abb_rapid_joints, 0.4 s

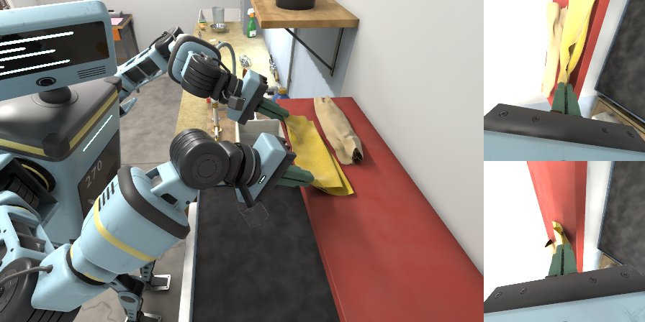R joints 118 44 -70 81 -102 60 -73, 672 -240 390, 81 35 -47, -44 -18 -88, 2. L joints 137 1 -97 70 61 -78 -12, 637 -27 387, 89 8 -46, -45 -5 -89, 2. Torso joints 485. Base. Camera 590 -599 746, -6 74 -67, 100 9 0
T_ROB_R: MoveAbsJ [117.6,43.7,-69.6,81.0,-101.9,60.4,-72.7], vmax, fine, tool0;
T_ROB_R: g_MoveTo 2.0;
T_ROB_L: MoveAbsJ [136.7,1.2,-96.8,70.1,60.7,-78.3,-12.1], vmax, fine, tool0;
T_ROB_L: g_MoveTo 2.4;
Set_torso [485.0];
Set_base [0.0,0.0,0.0];

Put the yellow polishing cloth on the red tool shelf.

T_ROB_R: MoveAbsJ [117.7,43.6,-69.6,80.6,-101.9,60.6,-72.8], vmax, fine, tool0;
T_ROB_R: g_MoveTo 0.0;
T_ROB_L: MoveAbsJ [136.5,0.9,-96.8,69.7,60.6,-78.2,-12.2], vmax, fine, tool0;
T_ROB_L: g_MoveTo 0.4;
